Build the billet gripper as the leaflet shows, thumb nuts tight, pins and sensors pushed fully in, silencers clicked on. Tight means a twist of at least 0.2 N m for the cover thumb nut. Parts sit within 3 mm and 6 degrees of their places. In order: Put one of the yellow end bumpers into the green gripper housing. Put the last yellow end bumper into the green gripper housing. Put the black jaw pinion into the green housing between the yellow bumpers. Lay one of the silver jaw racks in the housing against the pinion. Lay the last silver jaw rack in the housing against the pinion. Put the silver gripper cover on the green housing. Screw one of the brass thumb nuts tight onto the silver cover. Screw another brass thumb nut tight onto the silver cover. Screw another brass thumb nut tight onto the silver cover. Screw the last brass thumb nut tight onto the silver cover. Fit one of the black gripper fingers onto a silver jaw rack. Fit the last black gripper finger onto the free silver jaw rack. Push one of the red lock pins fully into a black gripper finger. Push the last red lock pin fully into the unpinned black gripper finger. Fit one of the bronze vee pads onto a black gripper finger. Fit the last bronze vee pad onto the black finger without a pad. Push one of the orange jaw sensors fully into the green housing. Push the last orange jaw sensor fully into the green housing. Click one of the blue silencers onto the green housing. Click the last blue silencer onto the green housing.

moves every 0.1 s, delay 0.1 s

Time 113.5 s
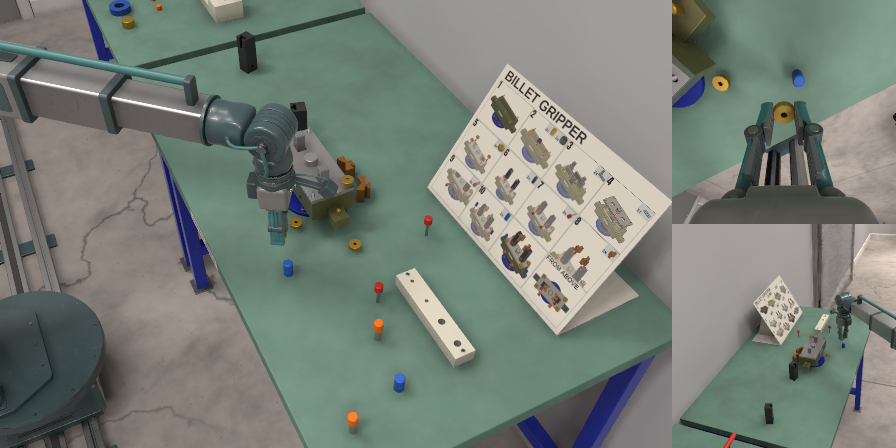C546 R474733469500600500495500400024e450676475

R497489539501445500500
R497489539501445500500
R498489538500446500500
R498489538500446500500
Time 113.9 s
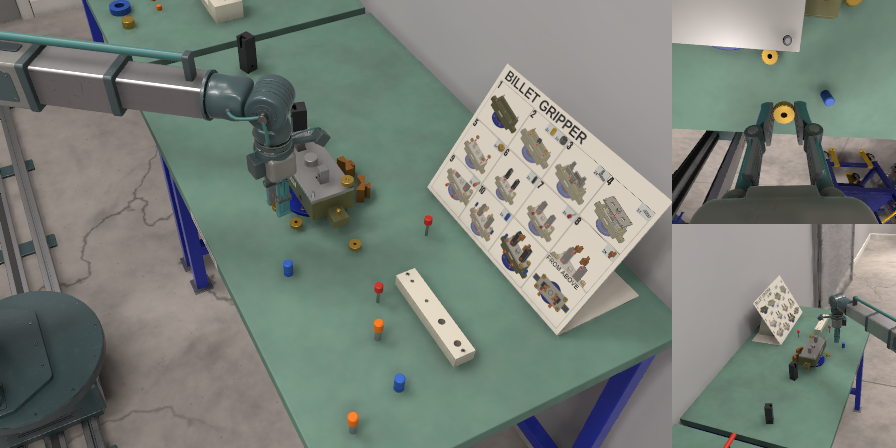C546 R473729482500600500553500415024e449673487

R497488538500445500500
R497488539500445500500
R497489539500445500500
R497489538501445500500
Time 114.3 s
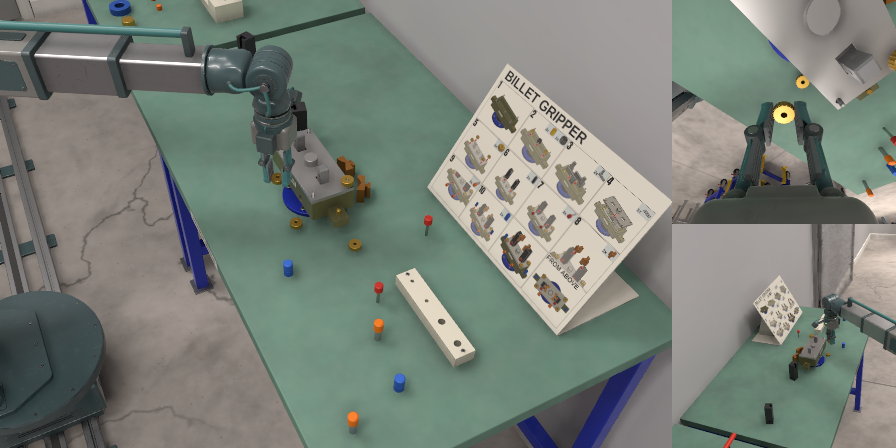C546 R473725496500600500595500468024e448669500

R497489538501445501500
R497488538501445501500
R497488539500445500500
R498489539500445500500
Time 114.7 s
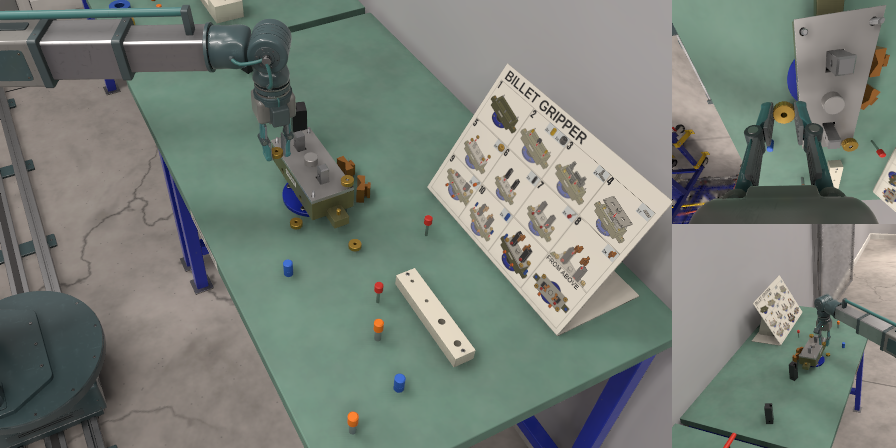C546 R472721510499600500594501535024e447666511

R497490537501446500500
R498494534501450500500
R498500530501456500500
R498509522500468500500
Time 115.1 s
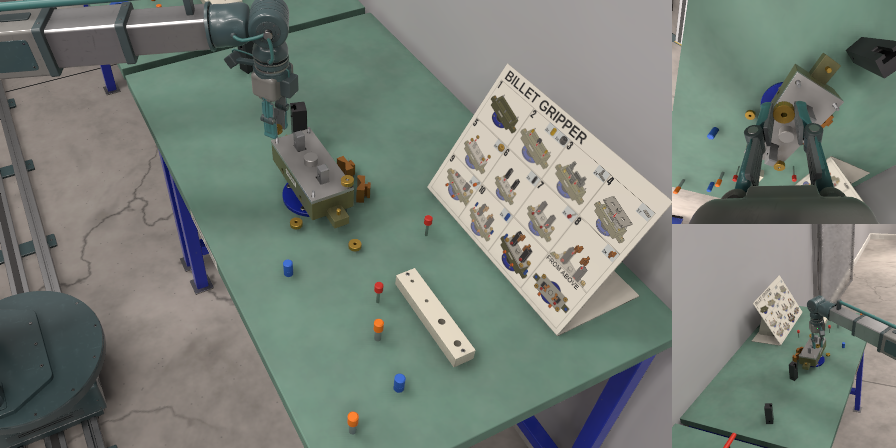C546 R471718523499600500551500586024e446663523

R499515515500479500500
R499516507500489500500
R500514503
hold
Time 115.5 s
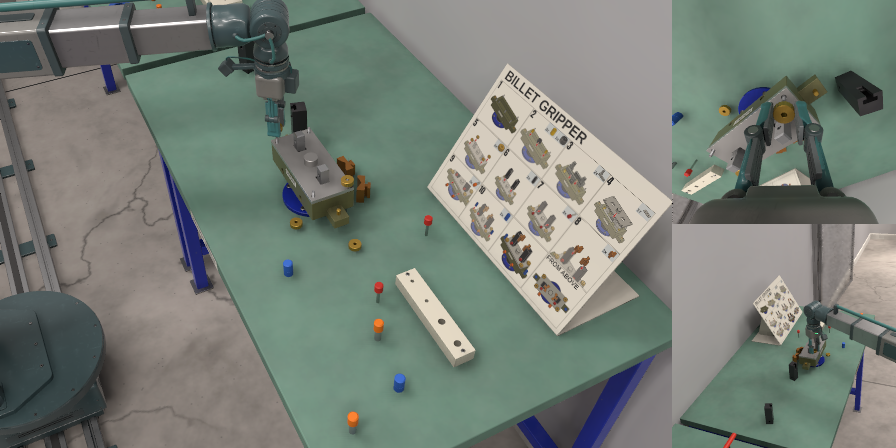C546 R471722530499600500521501598024e446666529

R500504500
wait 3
R500500500
R500502499
R500504499501500499500
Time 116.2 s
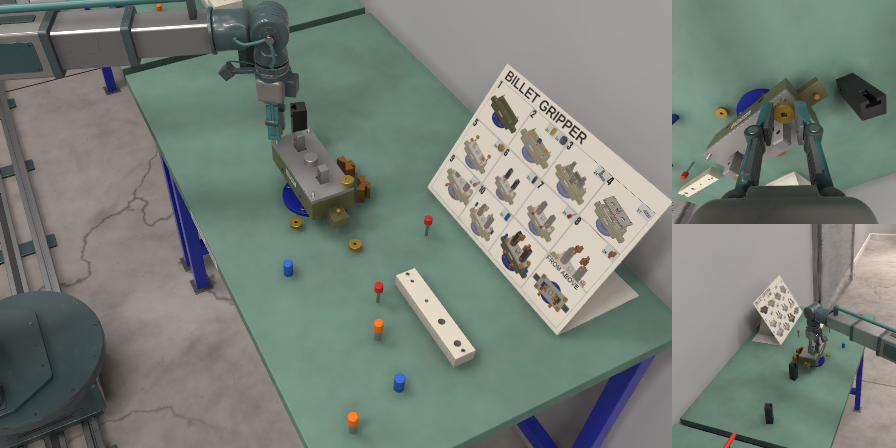C546 R471724530499600500520500598024e446668529

R500506499
R500506500
R500506500
R500506500
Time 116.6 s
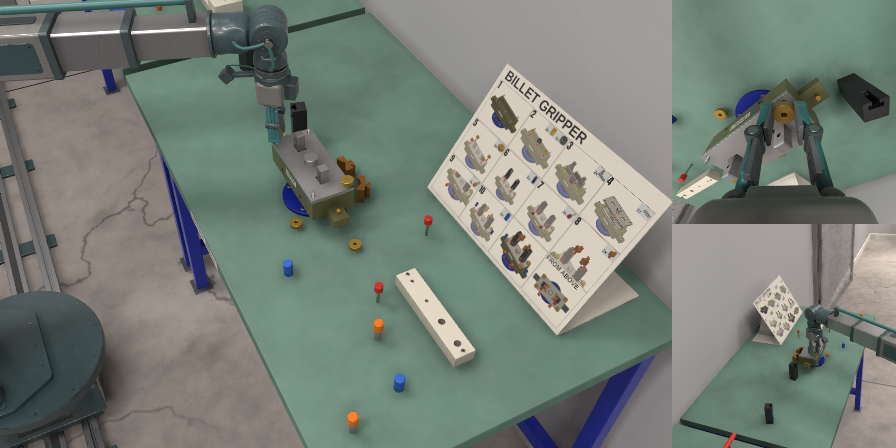C546 R471726530500600501520499598024e445670528

R500506500
R500504500
R500502500
hold
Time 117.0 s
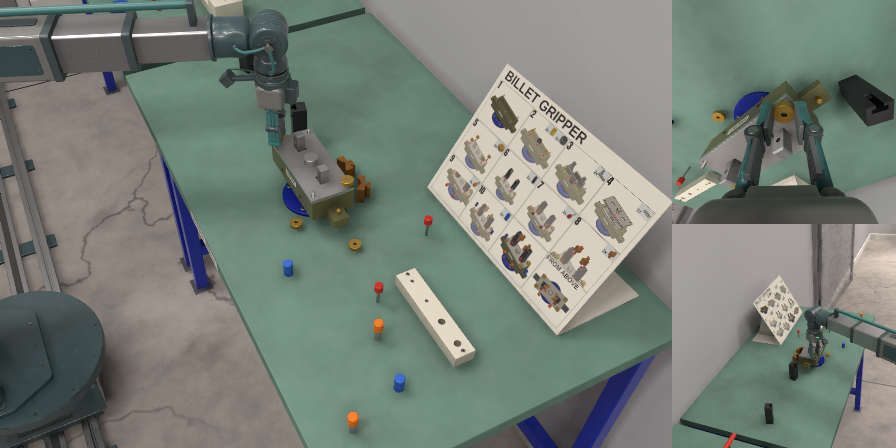C546 R471728530500600501520499598024e445671528

hold
R500501500499512500500
R500501500499525500500
R500501500500543500500
R500501500500555500500
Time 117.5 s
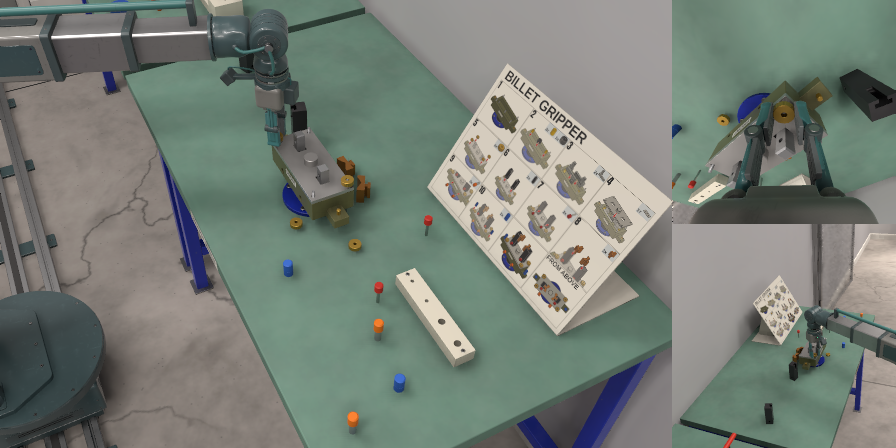C546 R470728530500600500533500594024e445671528

R500501500500563500500
R500501500500566500500
R500501500500567500500
R500501500500567500500
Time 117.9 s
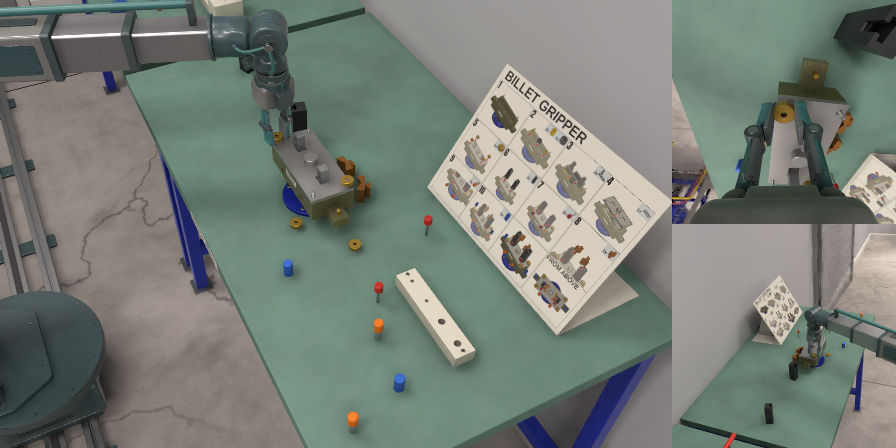C546 R470728530501600500587500549024e445671529

R500501500500567500500
R500501500500567500500
R500501500500567500500
R500501500500566500500
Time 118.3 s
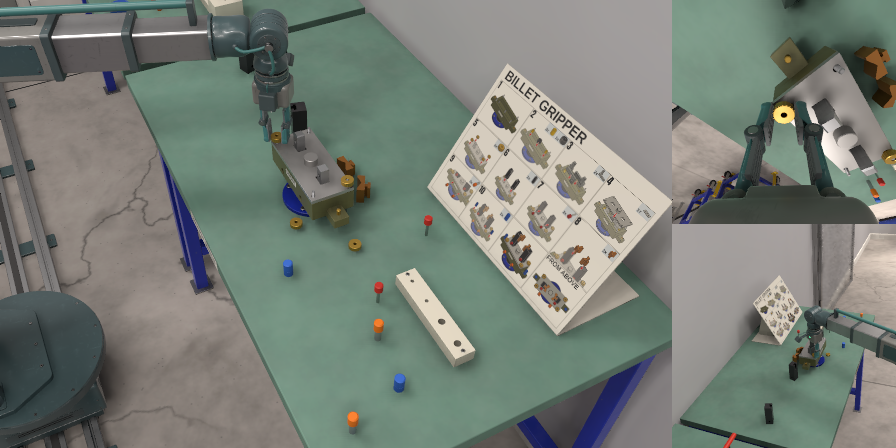C546 R470728530500600500595500468024e445671529

R500501500500566500500
R500501500500567500500
R500501500500567500500
R500501500500567500500
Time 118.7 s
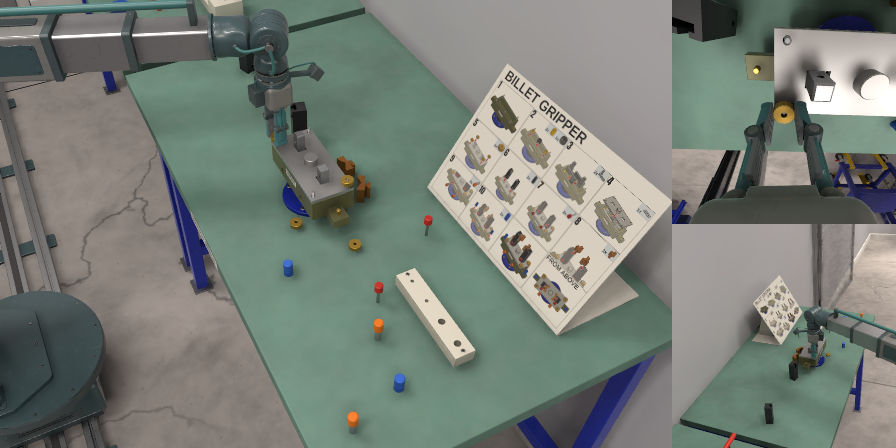C546 R470728530500600500541500409024e446672529

R500501500500567500500
R500501500500567500500
R500501500500567500500
R500501500500567500500
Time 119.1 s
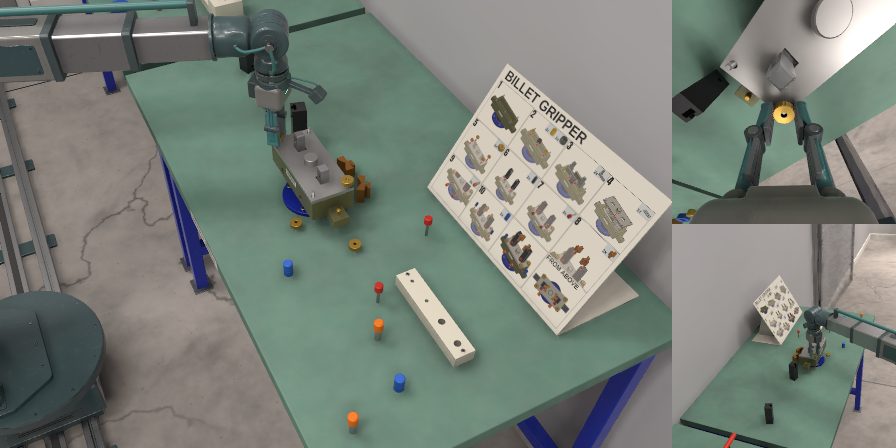C546 R470728530500600500460500408024e446672529

R501502500500567500500
R501502500500566500500
R501502500500566500500
R500502500500567500500
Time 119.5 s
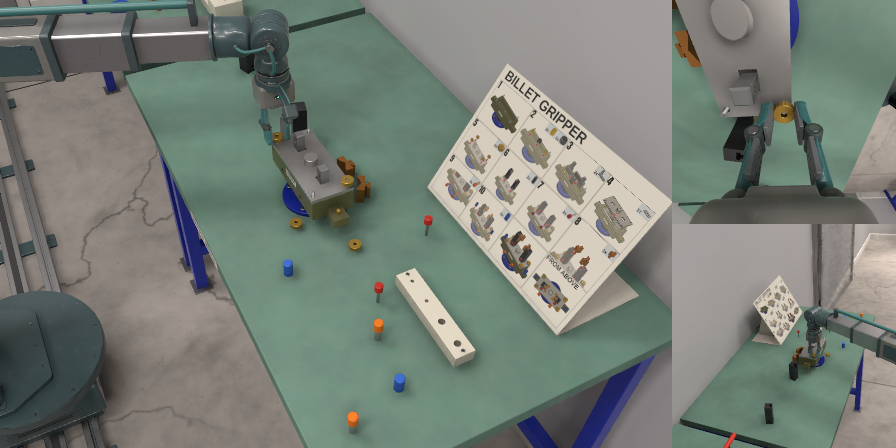C546 R470728530500600500409500458024e446672529

R500502500500567500500
R500502500500567500500
R500502500500567500500
R500502500500565500500
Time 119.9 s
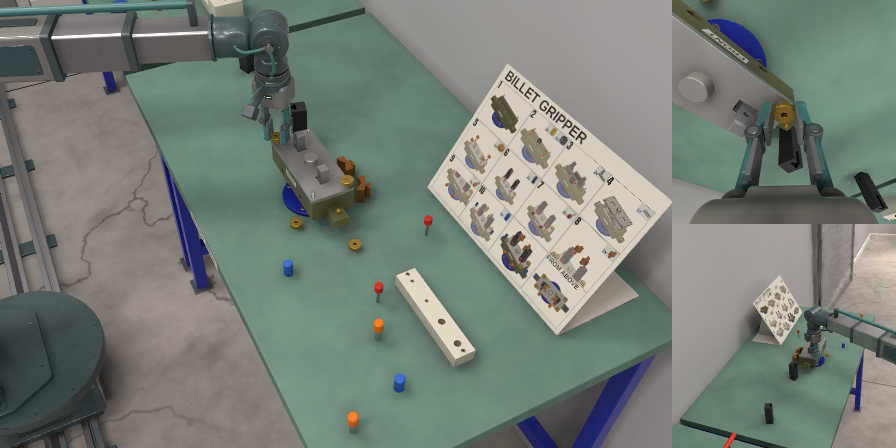C546 R470728530500600500412500547024e446672528

R500502500500555500500
R500502500500542500500
R500502500500525500500
R500502500500512500500
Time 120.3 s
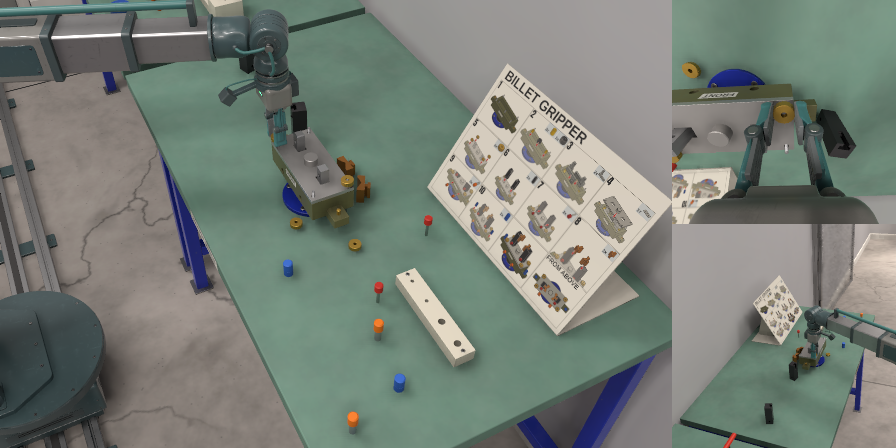C546 R471728530500600500458500591024e445672528

hold
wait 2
R500500500
hold
hold
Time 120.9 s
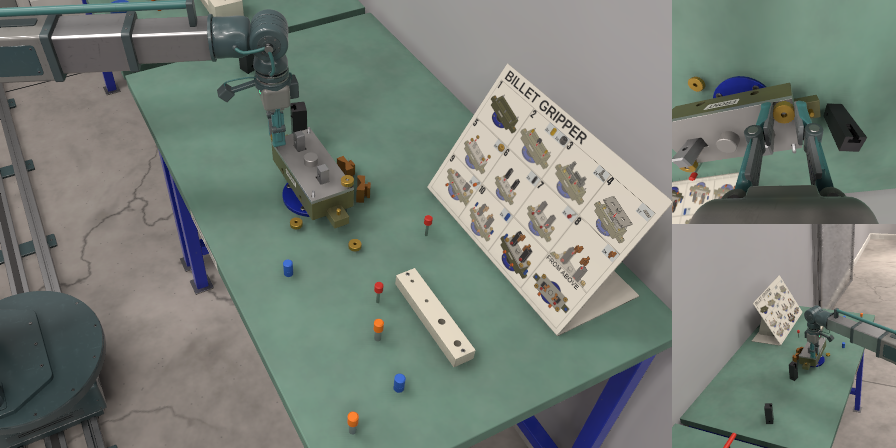C546 R471728530500600500473500596024e445672528

hold
R500501500500489500510
R500501500500475500507
R500502500500457500500
R500501500500445500500
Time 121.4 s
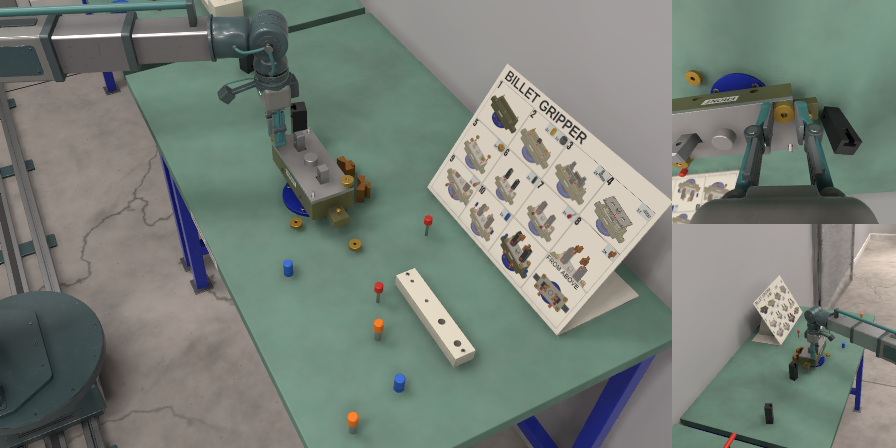C546 R470728530500600500461500592027e445672528

R500500500500437500500
R500500500500435500500
R500500500500434500500
R500500500500434500500
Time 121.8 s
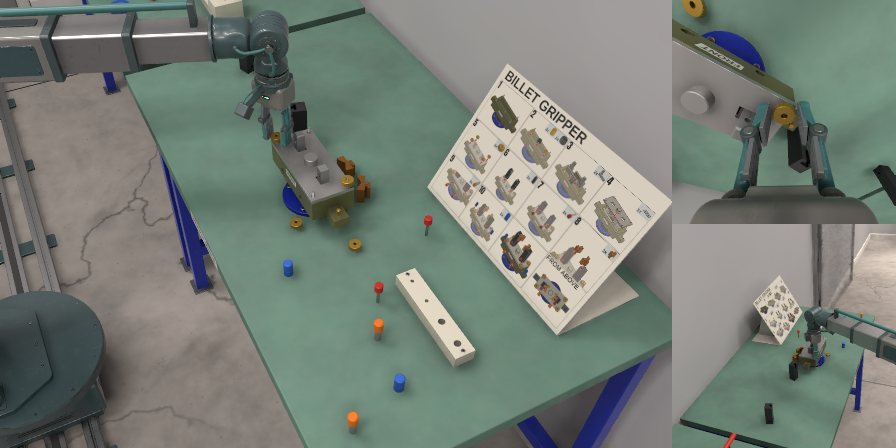C546 R470728530500600500414500551031e445672528

R500500500500433500500
R500500500500433500500
R500500500500434500500
R500500500500434500500
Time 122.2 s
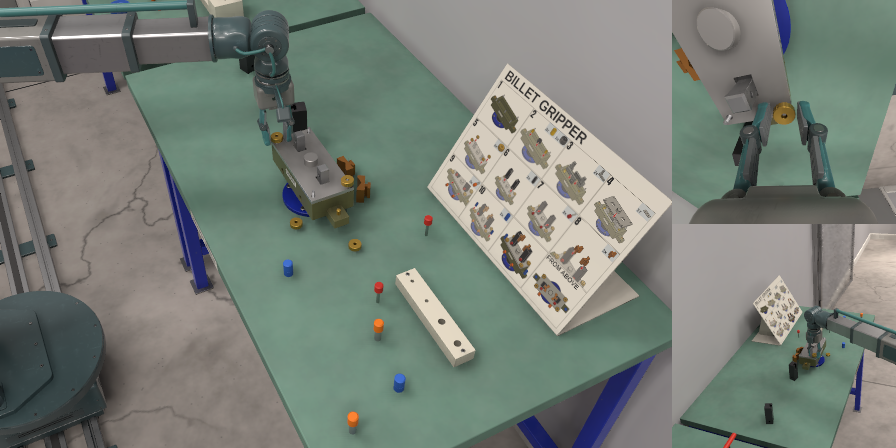C546 R470728530500600500408500461031e446672528

R500500500500434500500
R500500500500434500500
R500500500500434500500
R500500500500434500500
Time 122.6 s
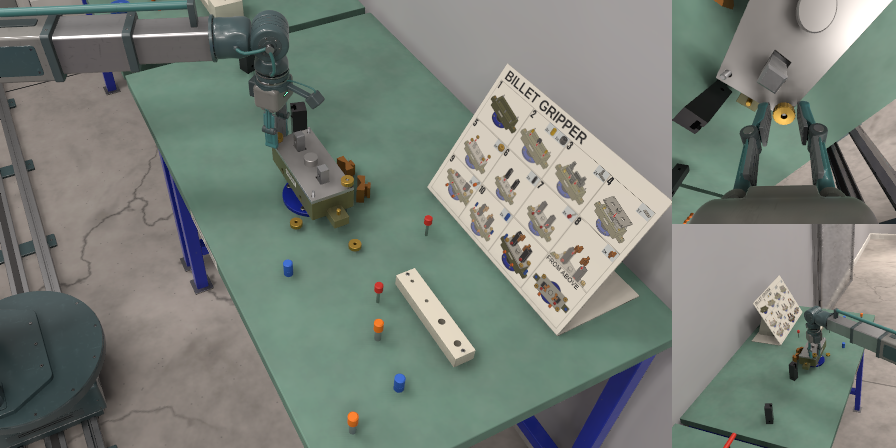C546 R470728530500600500466500406031e446672528

R500500500500433500500
R500500500500433500500
R500500500500434500500
R500500500500434500500
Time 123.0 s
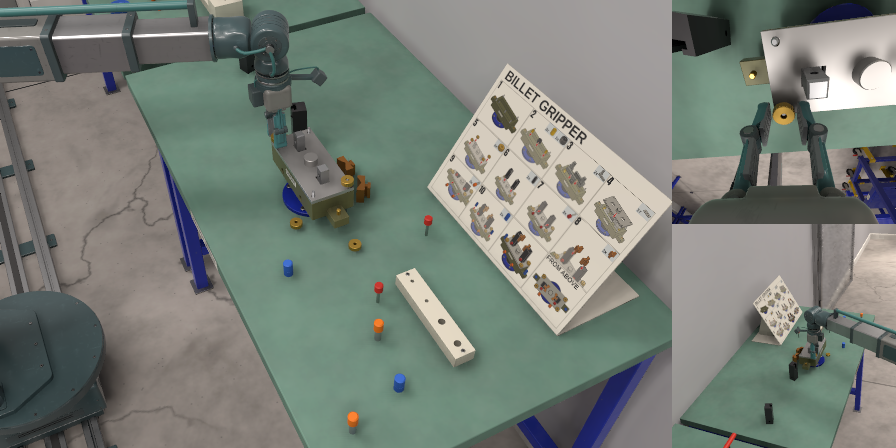C546 R470728530500600500547500412031e446672529

R500500500500434500500
R500500500500434500500
R500500500500434500500
R500500500500434500500
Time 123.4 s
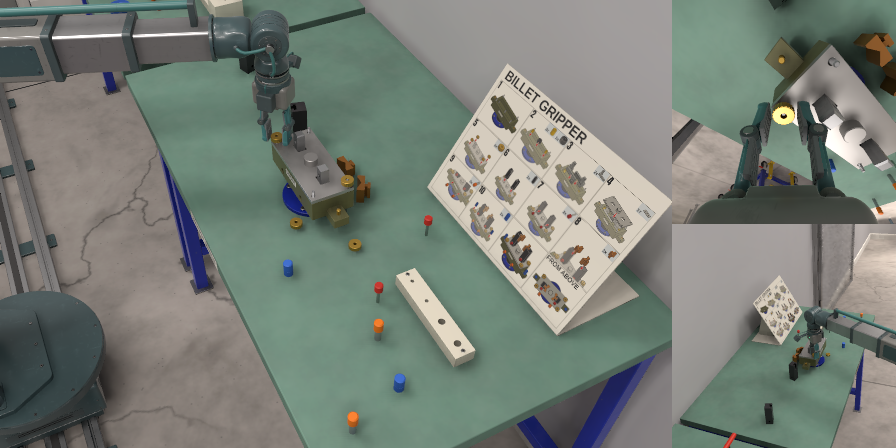C546 R470728530500600500597500474031e446672529

R500500500500433500500
R500500500500433500500
R500500500500434500500
R500500500500436500500
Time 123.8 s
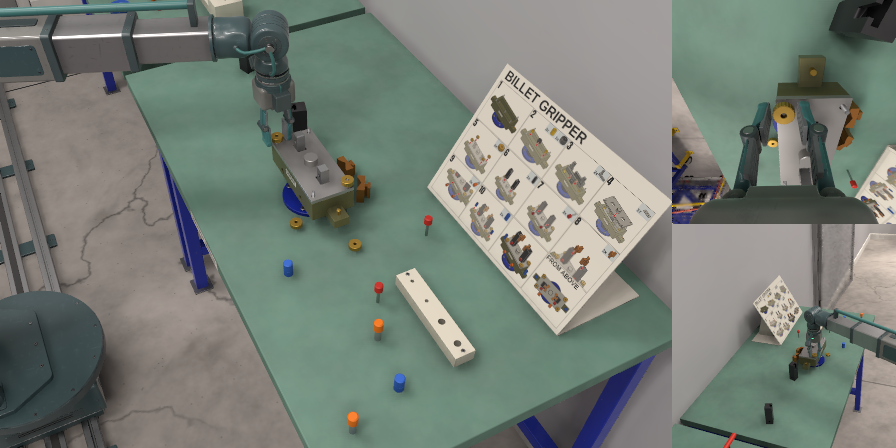C546 R471728530500600500589500545031e446672529

R500500500500445500500
R500500500501460500483
R500500500501487500500
R500500500500513500500
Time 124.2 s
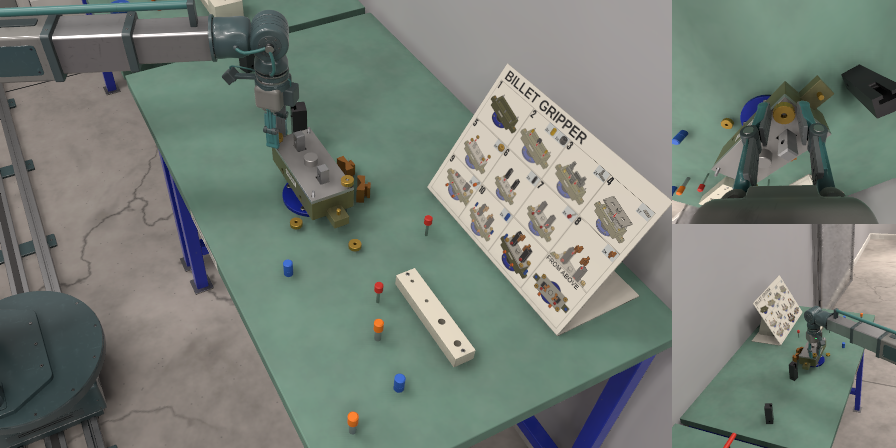C546 R471728530500600500530500596031e446672529

R500500500500538500500
R500500500500555500500
R500500500500564500500
R500500500500566500500
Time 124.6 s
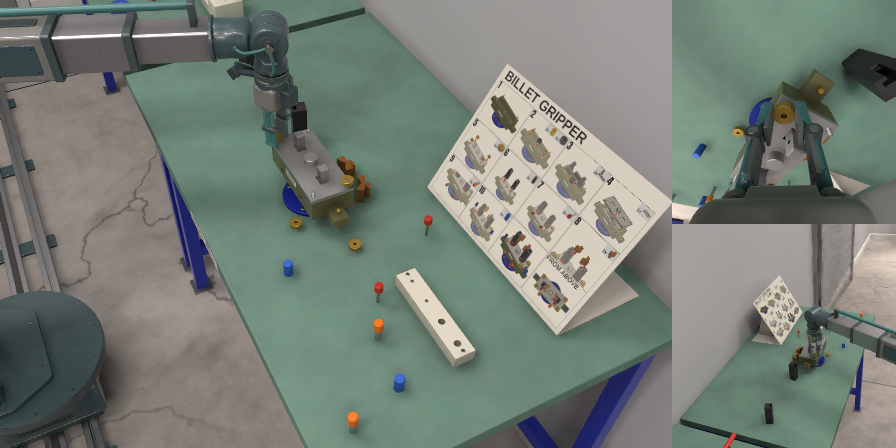C546 R470728530500600500552500585024e445672528

R500500500500566500500
R500500500500566500500
R500500500500566500500
R500500500500566500500
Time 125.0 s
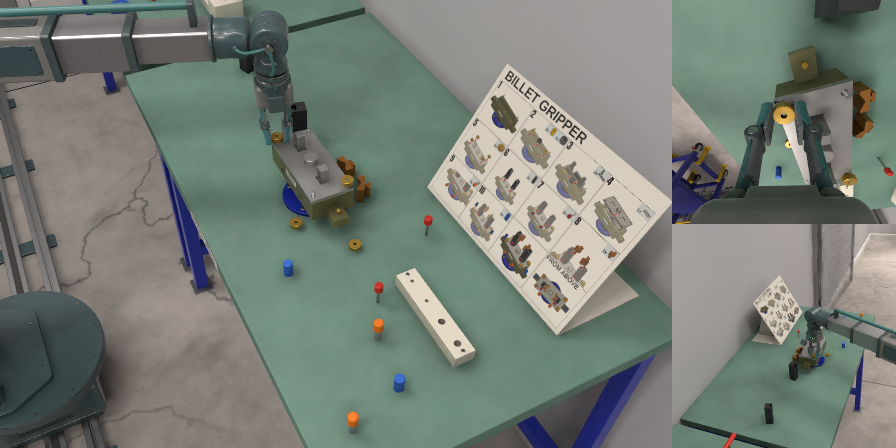C546 R470728530500600500600500510024e445672528

R500500500500566500500
R500500500500567500500
R500500500500567500500
R501500500500566500500
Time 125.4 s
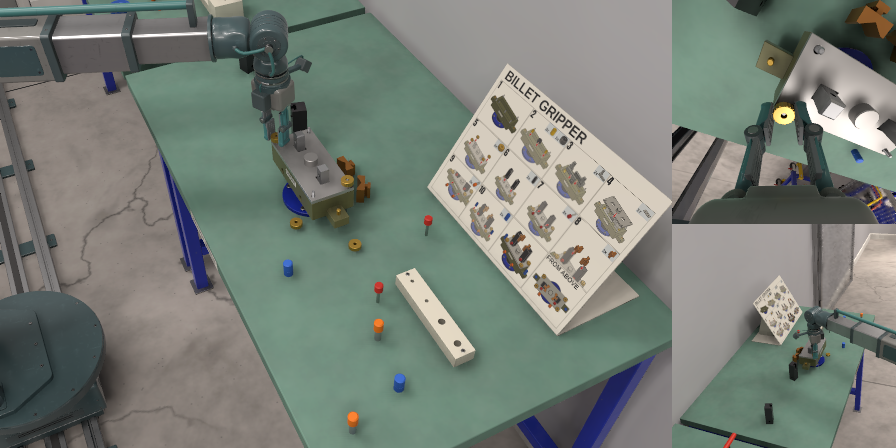C546 R470728530500600500574500433024e445672529

R501500500500566500500
R501500500500566500500
R501500500500567500500
R501500500500567500500
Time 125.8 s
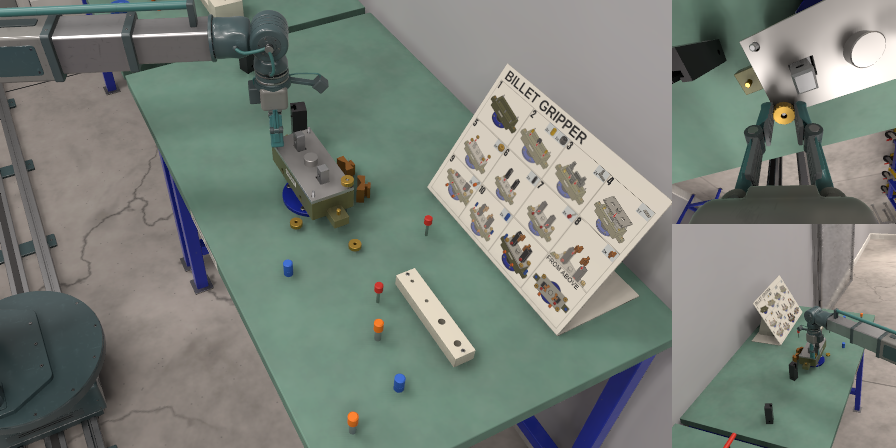C546 R470728530500600500501500400024e445672529

R501500500500566500500
R501500500500566500500
R501500500500566500500
R500500500500567500500
